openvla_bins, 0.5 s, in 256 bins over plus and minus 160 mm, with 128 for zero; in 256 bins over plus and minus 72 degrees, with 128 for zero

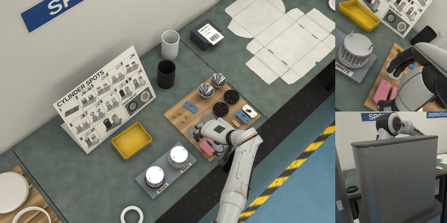R 173 145 1615, -5 45 89, -68 -67 30, 75, tips 22 19 176, 34 114 178, 9 115 178, -14 57 94, -31 56 85. Base. Camera 1566, 4 -45 -89

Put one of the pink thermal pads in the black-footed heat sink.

133 129 133 127 129 129 140 128 128 128 128 128 128 128 128 128 128 128 128 128 128 128 128 128 128
